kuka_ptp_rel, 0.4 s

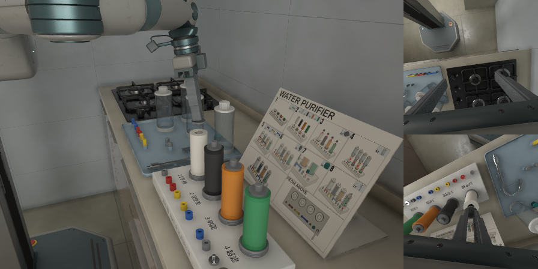R joints 97 71 -101 118 -98 84 -100, 529 -432 237, 12 -8 -99, 54 84 0, 14. L joints 123 77 -89 127 -63 111 -125, 381 414 452, 0 0 -100, 0 100 0, 128. Torso joints 789. Base. Camera 239 -1180 532, 34 85 -40, 93 -38 -1

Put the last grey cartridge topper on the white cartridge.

R: PTP_REL {A1 -0.12, A2 -0.19, A3 -0.03, A4 -0.04, A5 -0.09, A6 -0.10, A7 0.18}
R: GRIP(0.2)
